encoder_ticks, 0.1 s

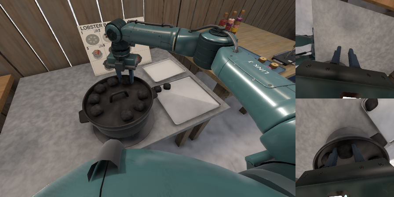R joints 89 9 -90 62 89 -90 78, 553 -31 159, -1 -1 -100, -41 -91 1, 43. L joints 114 75 -111 107 -84 90 -49, 413 388 208, 1 0 -100, 98 18 1, 24. Torso joints 322. Base. Camera 105 -19 527, 64 -16 -75, -25 -97 0
3057,2151,1028,2758,3059,1021,2933,43,3349,2901,783,3262,1097,3073,1490,24,322,0,0,2048

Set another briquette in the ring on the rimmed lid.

3055,2151,1027,2758,3058,1022,2933,58,3349,2901,783,3262,1097,3073,1490,24,322,0,0,2048
